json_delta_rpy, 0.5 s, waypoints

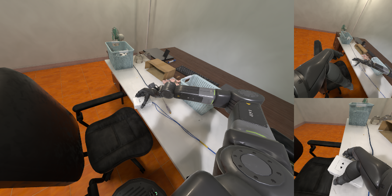R 536 -279 37, 10 56 -82, 98 -17 0, 89, tips 15 -6 125, 21 99 125, 4 98 126, -13 99 122, -27 99 105. L 341 158 443, -10 -82 -56, -99 9 5, 96, tips 15 12 123, 21 -106 124, 4 -106 125, -13 -107 122, -28 -104 102. Camera 149 -47 515, 57 -43 -70, -53 -85 9

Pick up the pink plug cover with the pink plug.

{"right": {"position": {"x": 0.3, "y": -9.3, "z": 51.0}, "rotation": {"roll": -2.6, "pitch": 2.1, "yaw": -4.4}, "grip": 0.97, "thumb": {"thumb_x": 0.0, "thumb_y": -2.0, "thumb_z": 0.0}, "index": {"index_x": 0.0, "index_y": 2.0, "index_z": 0.0}, "middle": {"middle_x": 0.0, "middle_y": 3.0, "middle_z": 0.0}, "ring": {"ring_x": 0.0, "ring_y": 3.0, "ring_z": 0.0}, "little": {"little_x": 0.0, "little_y": 2.0, "little_z": -1.0}}, "left": {"position": {"x": 0.1, "y": 0.0, "z": 0.0}}}
